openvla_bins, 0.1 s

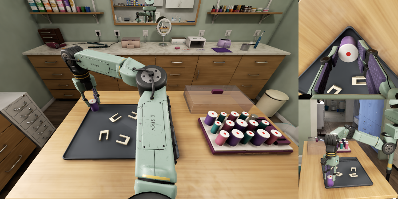R -309 11 638, 1 78 63, 70 -45 56, 38. Base. Camera 473, 0 -78 -63

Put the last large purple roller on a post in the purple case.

129 116 118 128 128 128 60 128 128 128
